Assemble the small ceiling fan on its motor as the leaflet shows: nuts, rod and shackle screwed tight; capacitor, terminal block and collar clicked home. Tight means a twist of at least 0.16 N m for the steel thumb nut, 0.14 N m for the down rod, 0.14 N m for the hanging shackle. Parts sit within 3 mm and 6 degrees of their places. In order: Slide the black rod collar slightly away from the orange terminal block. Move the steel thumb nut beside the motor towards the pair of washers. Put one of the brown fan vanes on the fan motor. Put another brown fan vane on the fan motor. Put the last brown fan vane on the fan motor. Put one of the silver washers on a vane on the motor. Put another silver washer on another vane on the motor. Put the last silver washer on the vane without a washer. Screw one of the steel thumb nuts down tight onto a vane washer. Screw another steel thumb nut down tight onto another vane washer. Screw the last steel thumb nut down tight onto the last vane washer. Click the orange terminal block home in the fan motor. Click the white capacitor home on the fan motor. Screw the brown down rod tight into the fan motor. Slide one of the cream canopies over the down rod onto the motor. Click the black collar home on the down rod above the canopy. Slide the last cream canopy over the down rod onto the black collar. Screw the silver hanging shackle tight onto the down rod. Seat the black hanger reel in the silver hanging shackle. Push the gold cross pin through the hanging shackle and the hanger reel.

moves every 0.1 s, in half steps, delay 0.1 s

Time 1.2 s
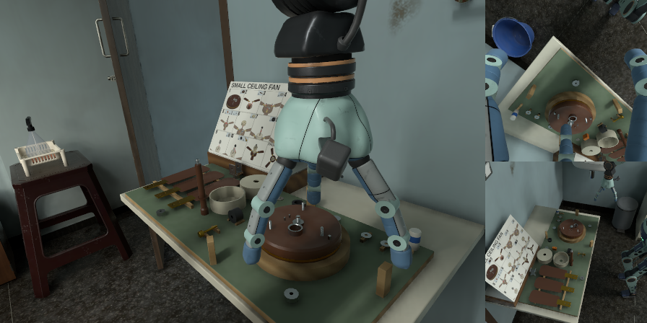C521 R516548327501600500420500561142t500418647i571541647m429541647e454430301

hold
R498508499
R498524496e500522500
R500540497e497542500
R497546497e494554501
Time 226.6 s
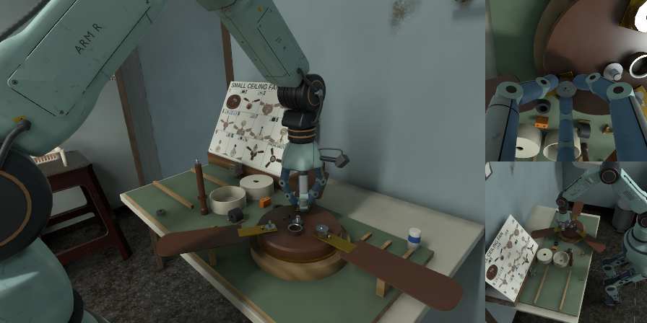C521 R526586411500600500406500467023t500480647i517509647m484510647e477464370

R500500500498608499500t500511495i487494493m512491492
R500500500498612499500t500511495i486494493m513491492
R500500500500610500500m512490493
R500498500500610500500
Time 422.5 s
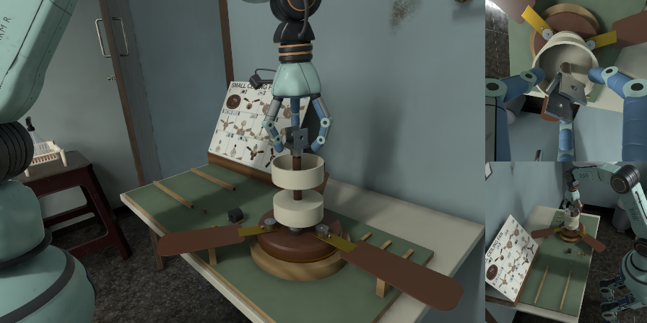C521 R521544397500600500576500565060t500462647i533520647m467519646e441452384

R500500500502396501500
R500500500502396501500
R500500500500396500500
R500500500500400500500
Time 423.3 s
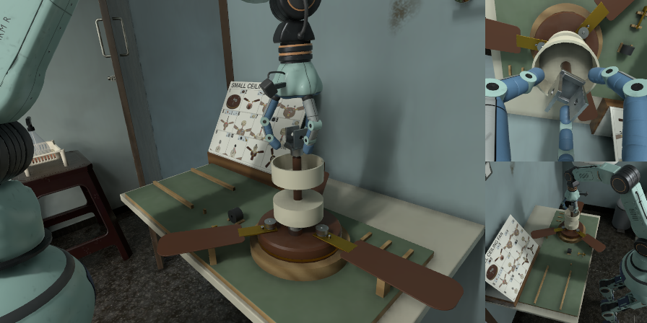C521 R521544397500600500445500583060t500462647i533520647m467519646e441452384

R500500500500428500500
R500500500500470500500
hold
R500500500500500500500
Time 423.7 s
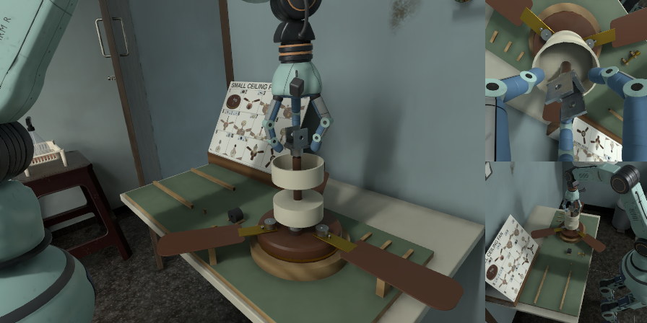C521 R521544397500600500421500561060t500462647i533520647m467519646e441452384

Rt500503500i498498500m502499501
Rt500513500i489494500m510494501
R498500499i489494500m510494500
Rt500508500i490494500m511494500
Rt500504498i495497498m505497498
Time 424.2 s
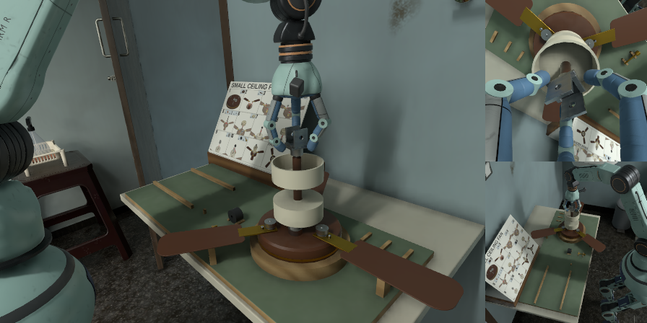C521 R521544397500600500421500561041t500472647i525515647m475514647e441452384

R500500500500502500500t500507497i492495496m508495496
Rt500511495i488493493m513493493
R500500500500504500500i489493495
R500498500501506498500m511493495
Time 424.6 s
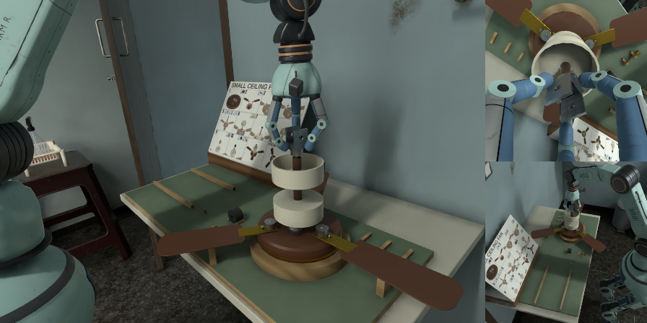C521 R521545397500600500422500563035t500474646i522512645m478514646e441452384

R500498500501516498500m510492495
R500498500500530500500i489495495
R502498501500556500500
R502498501500584500500
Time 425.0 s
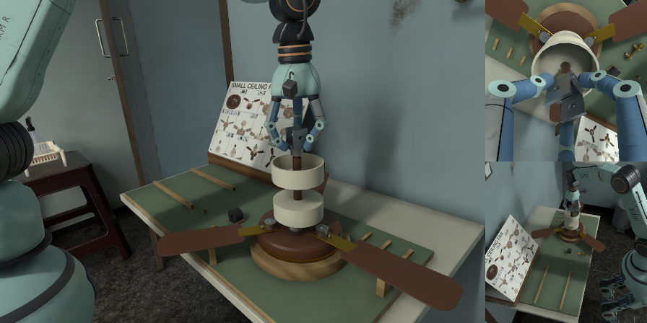C521 R521545397500600500434500575035t500474646i522512645m478514646e441452384

R500498500500598500500t500510496i488495495m511490495
R500498500498602499500t500511496i487494494m512489494
R500498500497604500500
R500498500500604500500
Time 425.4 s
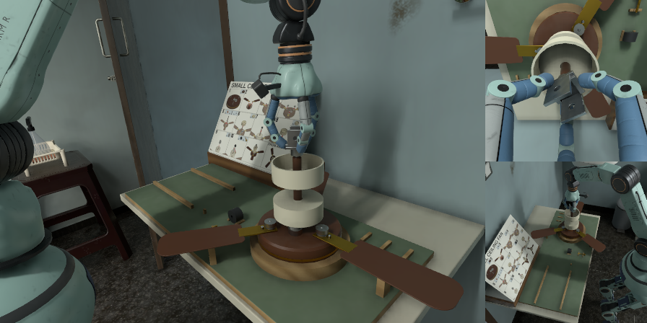C521 R521545397500600500501500600035t500474646i521512645m478513646e441452384

R500498500500604500500i488494495
R500498500500604500500
R501498498500602500500
R501498498500602500500
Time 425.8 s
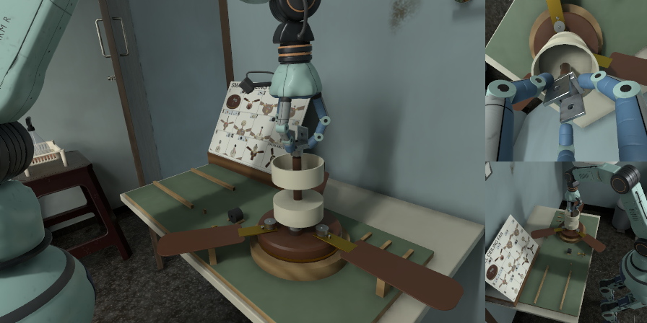C521 R521545397500600500571500571034t500474646i521512645m478513646e441452384

R500498500500604500500
R498498499500606500500
R498498499498604499500
R498498499497604500500
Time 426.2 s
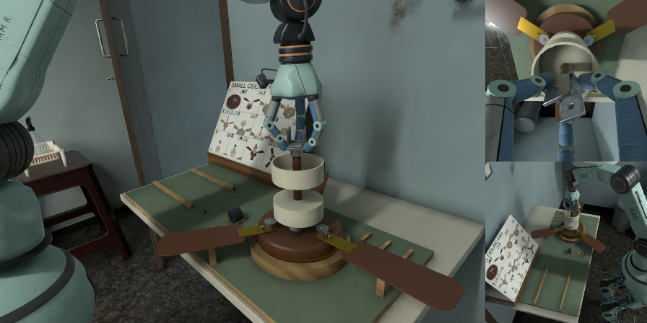C521 R521545397500600500600500500035t500474646i521512645m478513646e441452384

R498498499500602500500
R498498499500602500500
R498498499500604500500m512488494
R499498502500604500500
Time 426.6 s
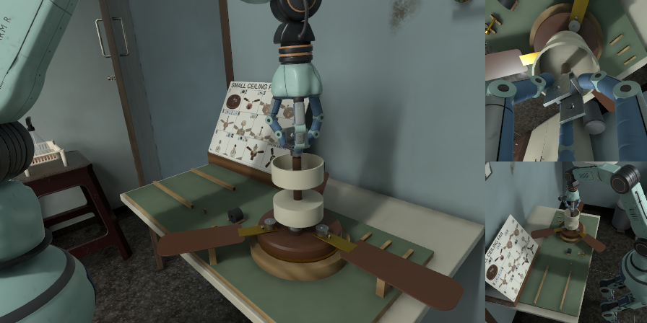C521 R521545397500600500565500424034t500475646i521512645m478513646e441452384

R497498500500604500500
R497498500498604499500
R499498502497604500500
R499498502500602500500
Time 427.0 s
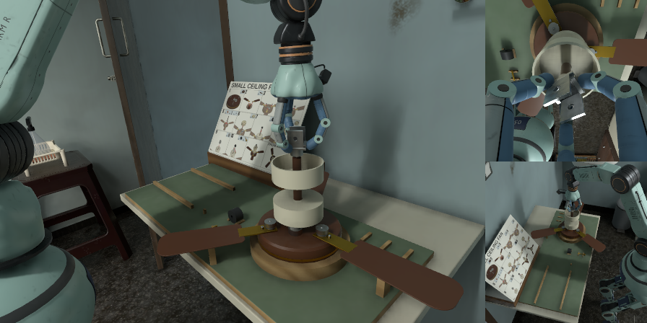C521 R521545397500600500502500400035t500474646i521512645m477513646e441452384

R499498502500602500500
R499498502500604500500
R499498502500604500500
R499498502500604500500
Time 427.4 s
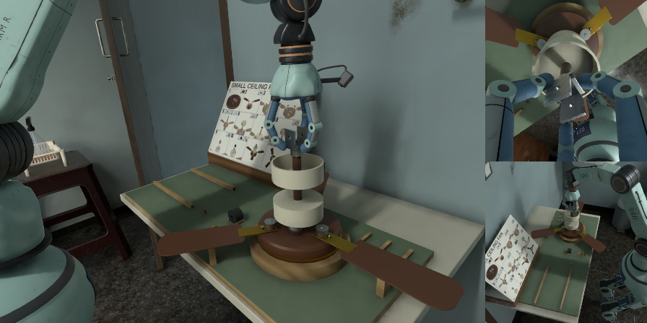C521 R521545397500600500425500434035t500474646i521513645m477513646e441452384

R499498502500574500500
R500498503500530500500
hold
hold
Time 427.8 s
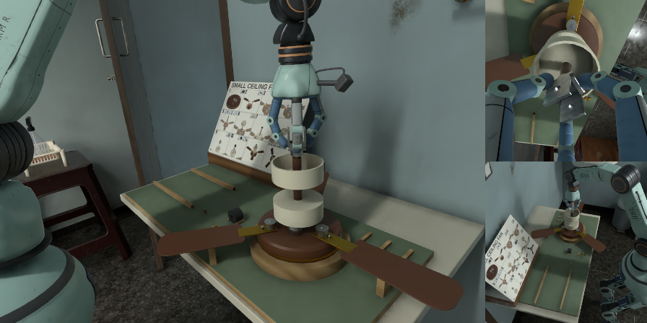C521 R521545397500600501408500462035t500475646i521513645m477513646e441452384

R500498503500498500500t500507497i492496497m508492496
R499498502500494500500t500502499i498499499m502498499
R499498502500490500500t500498500i501501500m499501500
R500498503500486500500t500497500i503502500m497502500
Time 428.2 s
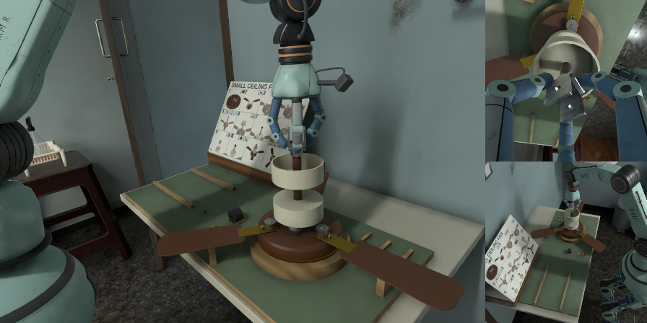C521 R521545397500600500409500459037t500473646i522513646m476514646e441451384

R500498503500474500500t500494500i506503500m494503500
R499500502500460500500t500489500i511505500m491505500
R500500500500434500500t500490501i509505501
R500500500500412500500t500494501i506503501
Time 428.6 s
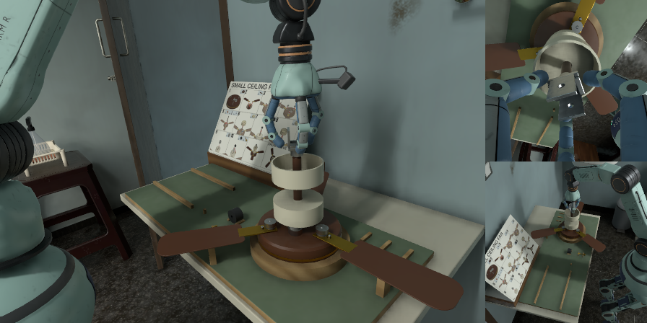C521 R521544397500600500426500432056t500463646i531518646m469518646e441452384

R500500500500400500500t500499500
R500500500500398500500
R500500500502396501500
R500500500502398501500
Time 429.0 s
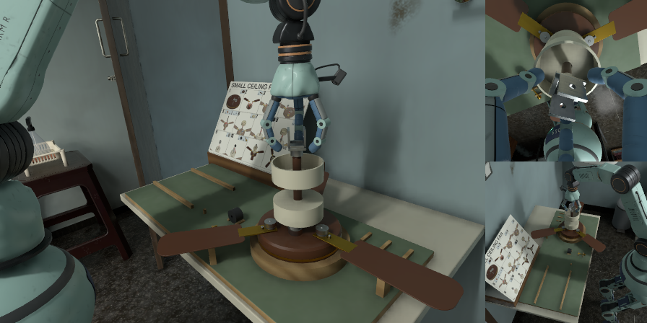C521 R521544397500600500494500400060t500462646i533519647m467519646e441452384

R501500498500398500500
R500500500500396500500
R500500500502396501500
R500500500502396501500
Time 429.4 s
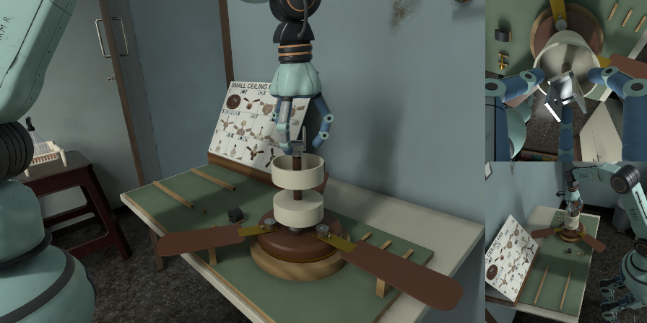C521 R521544397500600500572500431060t500462646i533519647m467519646e441452384

R500500500500398500500
R500500500500398500500
R500500500502398501500
R500502500502398501500
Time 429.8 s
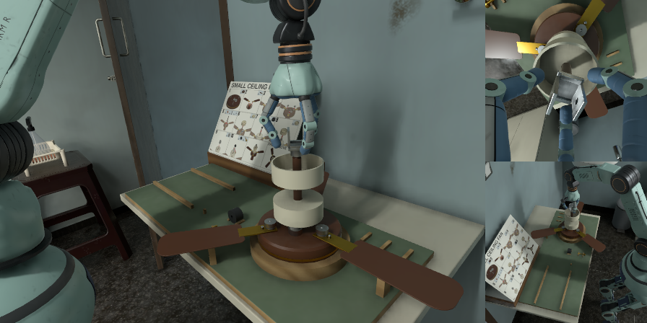C521 R521544397500600500600500500060t500462646i533519647m467519646e441452384

R500502500500396500500
R500500500500396500500
R500498500502398501500
R500500500502398501500
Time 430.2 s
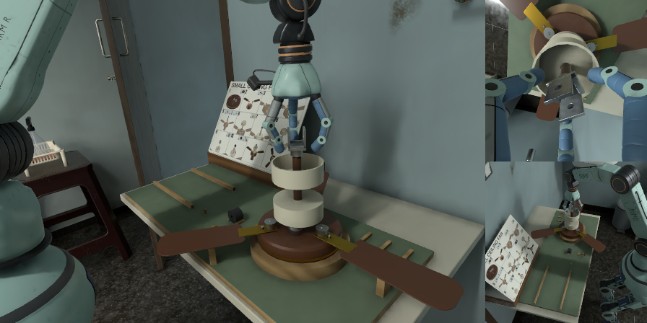C521 R521544397500600500578500563060t500462646i533519647m467519646e441452384

R500500500500398500500
R500500500500398500500
R500500500500398500500
R500500500500398500500
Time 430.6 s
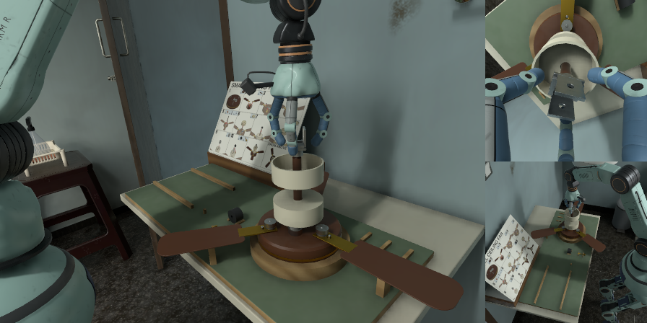C521 R521545397500600500512500599060t500462646i533519647m467519646e441452384

R500500500502396501500
R500500500502396501500
R500500500501398498500
R500500500501404498500
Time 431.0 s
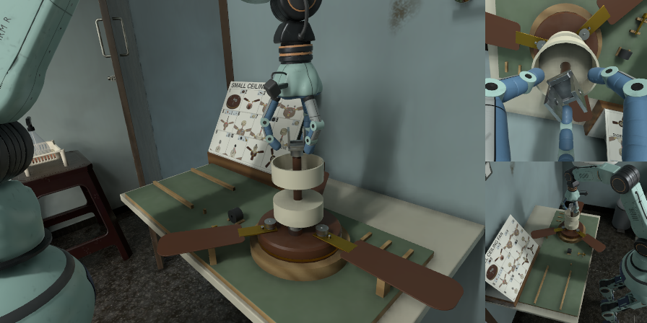C521 R521545397500600500439500579060t500462646i533519647m467519646e441452384

R500500500500440500500
R500500500
hold
R500500500500500500500
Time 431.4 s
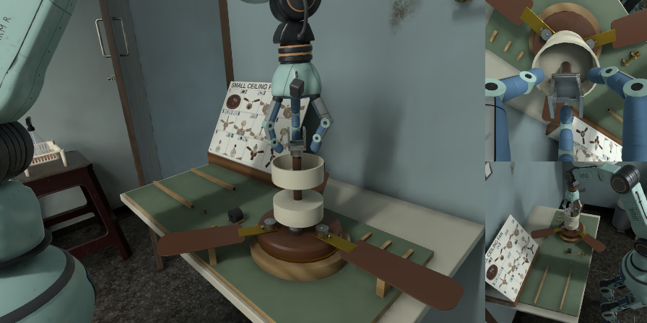C521 R521545397500600500420500560060t500462646i533519647m467519646e441452384

hold
R500500500
Rt500505500i495497500m504497500
Rt500511500i490494500m510494500
Rt500511500i490494500
R500500500500502500500t500510500i491495500m509495500
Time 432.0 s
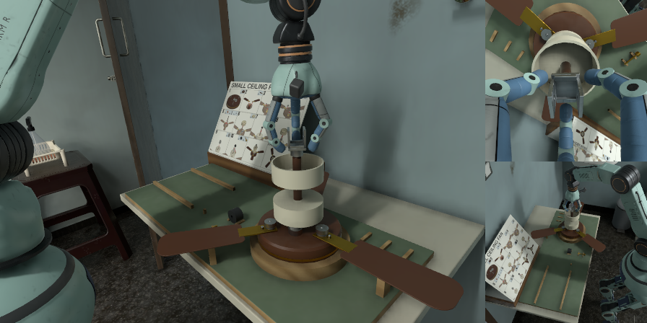C521 R521545397500600500420500561043t500471646i526515647m474515646e441452384

Rt500503499i495498498m504498499
Rt500506497i491495496m508496497
R498500499500502500500t500510496i487492494m511494495
R498500499500506500500t500510496m511494495
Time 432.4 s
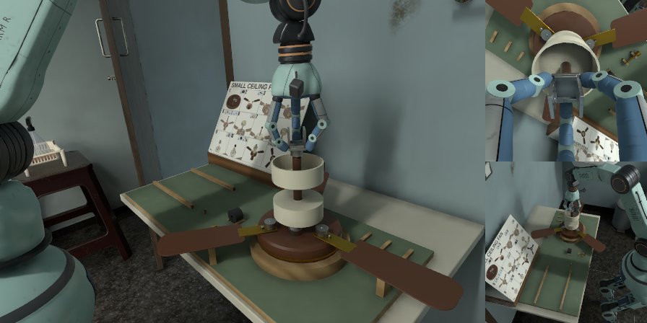C521 R521545397500600500421500562036t500473646i522513646m478513646e441452384

R500498500500510500500t500511496i488492494m512493495
R500498500500520500500i488491494
R500500500500534500500
R498498499500564500500m511493495
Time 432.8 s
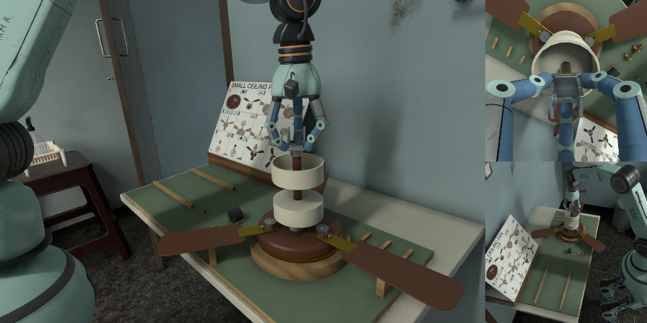C521 R521545397500600500432500573035t500473646i522513646m478512645e441452384

R498498499500590500500
R498500499500602500500
R498498499500604500500
R500498500499604502500
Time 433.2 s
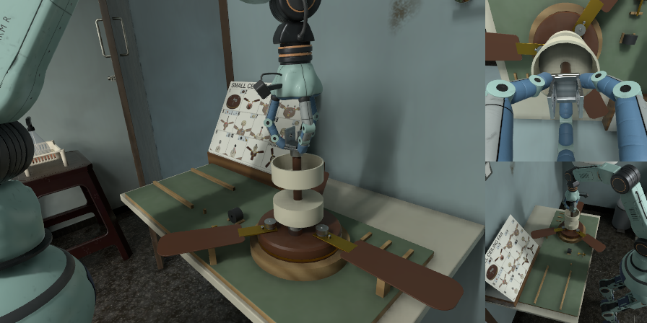C521 R521545397500600500507500600035t500473646i522513646m478512645e441451384

R500500500499604502500
R498500499498604499500
R497498500498604499500
R497498500500602500500
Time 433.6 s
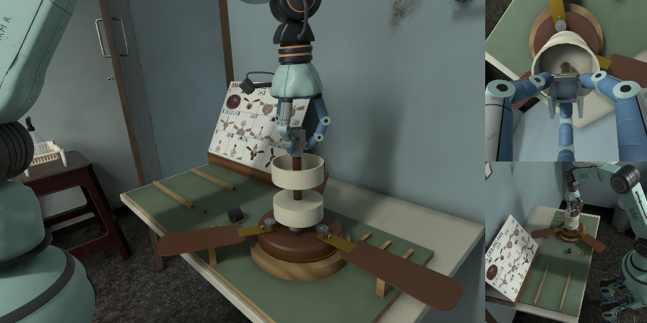C521 R521545397500600500568500574035t500473646i521513646m478512645e441452384

R500500500500604500500i489490494
R500498500500604500500
R499498502500604500500
R499500502500602500500
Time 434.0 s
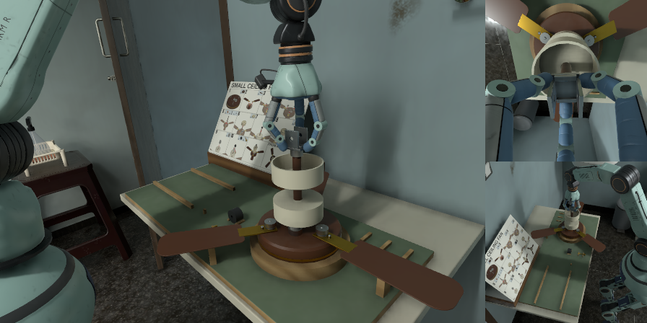C521 R521545397500600500600500505035t500473646i522513646m478512645e441452384

R499500502500606500500
R499498502500604500500
R499498502500602500500
R499500502500604500500
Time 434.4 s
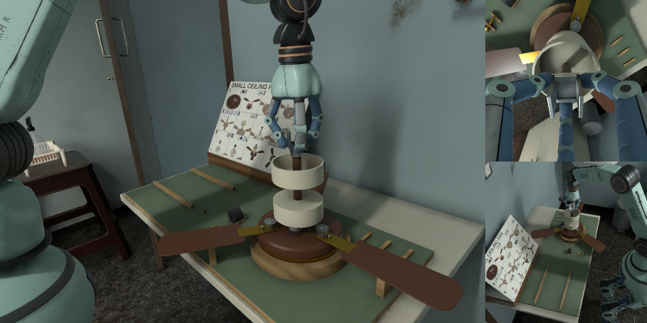C521 R521545397500600500568500427035t500473646i522513646m478512645e441452384

R499500502499604502500
R500498500499604502500
R502498501498604499500
R499500502498604499500
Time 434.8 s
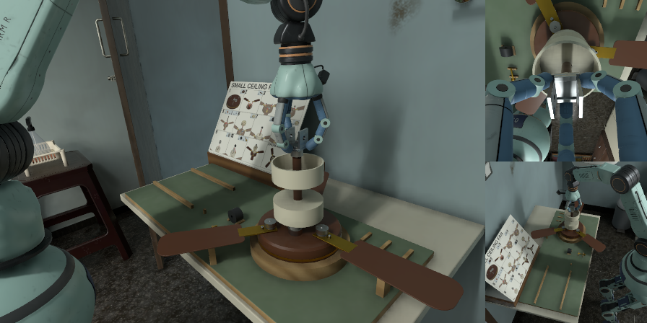C521 R521545397500600500506500400035t500473646i522512646m479512645e441452384

R500500500498602499500
R502500501500604500500
R500498500500604500500i489490494m510492495
R500498500500604500500
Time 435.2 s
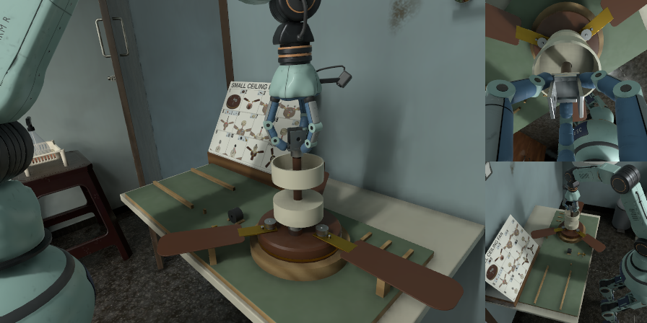C521 R521545397500600500427500431035t500473646i522512646m479512645e441452384

R500500500498596499500
R500498500500560500500
R500498500500522500500
hold
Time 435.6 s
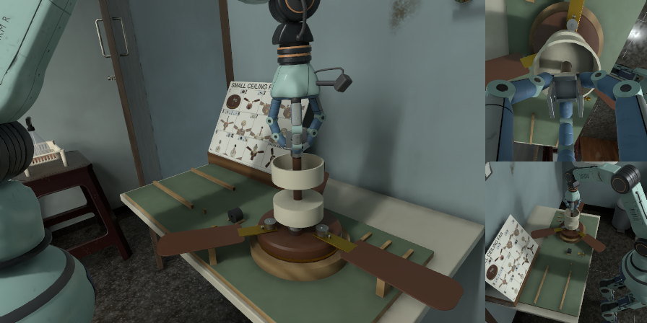C521 R521545397500600500408501462035t500473646i522512646m479512645e441451384

hold
R501498498499498502500t500509497i491492496m507494497
R501498498499496502500t500503499i497497499m503498499
R500500500500492500500t500499500i501501500m499501500
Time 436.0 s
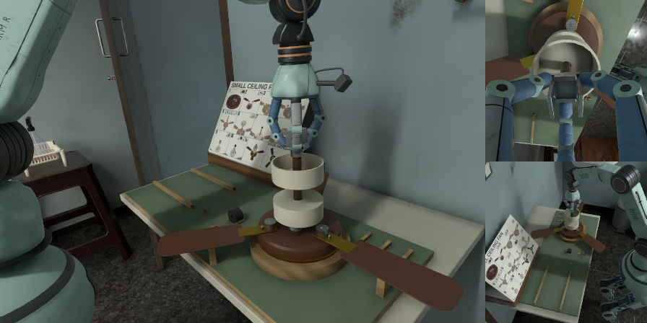C521 R521545397500600500408500460036t500473646i522512646m478512646e441452384

R500500500500486500500t500497500i503501500m498502500
R500500500500474500500t500495500i505502500m496503500
R502500501500460500500t500489500i510505500m490506500
R500500500502436501500t500492500i511506500
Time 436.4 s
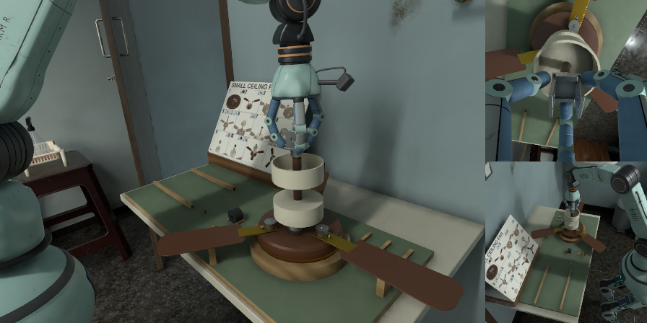C521 R521545397500600500421500439051t500465646i529517646m472516646e441452384

R500500500502412501500i507504500m493504500
R500500500501398498500i502502500m497502500
R500500500501396498500m499501501
R500500500500398500500
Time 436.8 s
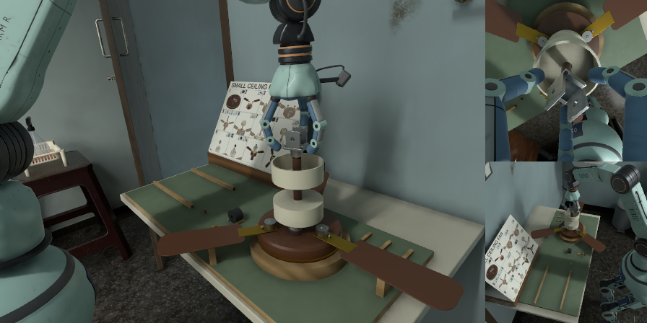C521 R521545397500600500474500403060t500462646i534520646m467519646e441451384

R500500500502398501500
R500500500502396501500
R500500500500398500500
R500500500500398500500
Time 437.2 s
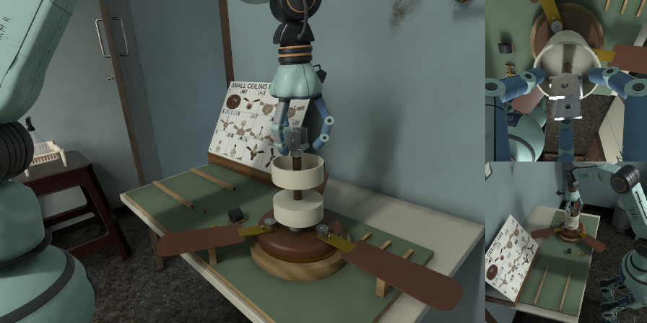C521 R521545397500600500557500418060t500462646i533520646m467519647e441452384

R500500500500398500500
R500500500502398501500
R500500500502396501500
R500500500500398500500
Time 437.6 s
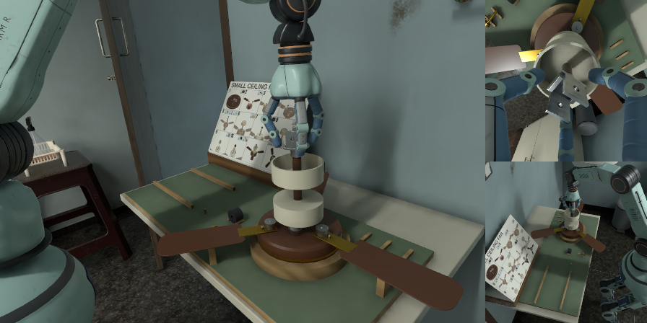C521 R521545397500600500596500472060t500462646i533520646m467519647e441452384

R500500500500398500500
R500500500500396500500
R500500500502398501500
R500500500502398501500
